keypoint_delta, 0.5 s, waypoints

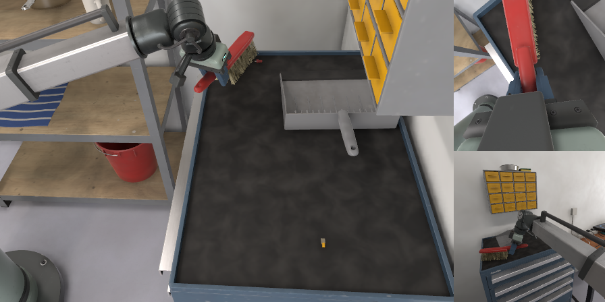R -55 586 775, 19 90 38, 89 0 -45, 26. Camera 644, -4 74 67, 100 6 0

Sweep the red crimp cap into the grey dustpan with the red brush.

R516500474502499494459499526
